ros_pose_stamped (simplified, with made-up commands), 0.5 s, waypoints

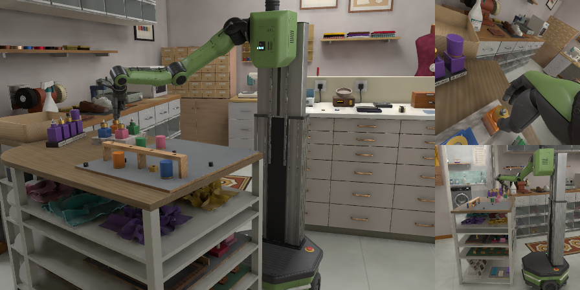R 415 -633 992, 7 -10 -99, -79 -61 1, 36, tips 15 21 124, 24 72 125, 7 72 125, -10 40 66. Base. Camera 1714 593 1260, -86 -46 -24, -47 89 -2
pose: {position: {x: 0.4154, y: -0.6331, z: 0.9918}, orientation: {x: 0.897, y: -0.439, z: 0.051, w: 0.030}}
gripper: {position: 0.0361}
thumb: {thumb_x: 0.0149, thumb_y: 0.0212, thumb_z: 0.1244}
index: {index_x: 0.0242, index_y: 0.0720, index_z: 0.1255}
middle: {middle_x: 0.0066, middle_y: 0.0725, middle_z: 0.1255}
ring: {ring_x: -0.0098, ring_y: 0.0400, ring_z: 0.0656}
base: {forward: 0.0000, left: 0.0000, turn_left: 0.000}

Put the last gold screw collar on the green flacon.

pose: {position: {x: 0.4151, y: -0.6320, z: 1.0351}, orientation: {x: 0.915, y: -0.399, z: 0.048, w: 0.045}}
gripper: {position: 0.0366}
thumb: {thumb_x: 0.0141, thumb_y: 0.0210, thumb_z: 0.1246}
index: {index_x: 0.0242, index_y: 0.0721, index_z: 0.1255}
middle: {middle_x: 0.0071, middle_y: 0.0722, middle_z: 0.1254}
ring: {ring_x: -0.0099, ring_y: 0.0407, ring_z: 0.0655}
base: {forward: 0.0001, left: 0.0000, turn_left: 0.000}
